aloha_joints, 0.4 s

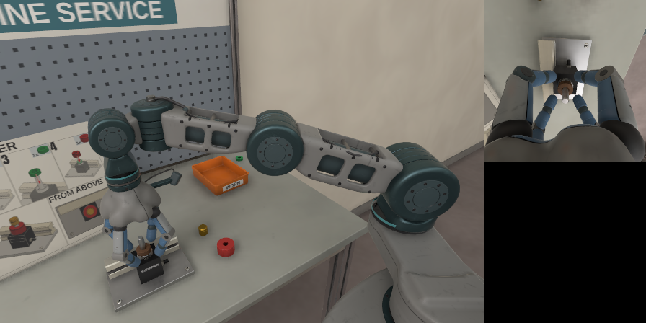R joints 35 -88 65 25 -31 90 -53, 482 349 85, 0 0 -100, -73 68 0, 52, tips 0 -35 157, 36 0 157, 0 36 157, -36 0 157. Torso joints 580. Base. Camera -12 397 515, 75 -46 -47, -54 -84 -4
[0.615, -1.542, 1.132, 0.438, -0.545, 1.574, -0.919, 0.32, 0.000, -0.035, 0.157, 0.036, 0.000, 0.157, 0.000, 0.036, 0.157, -0.036, 0.000, 0.157, 0.580, 0.000, 0.000, 0.000]

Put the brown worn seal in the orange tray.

[0.617, -1.543, 1.132, 0.438, -0.547, 1.573, -0.919, 0.19, 0.000, -0.023, 0.157, 0.023, 0.000, 0.157, 0.000, 0.025, 0.157, -0.025, 0.000, 0.157, 0.580, 0.000, 0.000, 0.000]
